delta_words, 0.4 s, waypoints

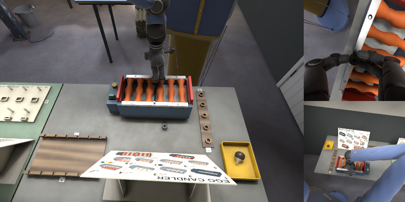R 7 622 570, 0 100 0, 23 0 -97, 16, tips 0 -22 158, 15 15 160, -15 17 160. Base. Camera 1570, -2 83 56, 100 2 0

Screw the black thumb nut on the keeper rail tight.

R up 1 near 1 ccw 2 open 4t500497500i500502500m500502500 B500500500
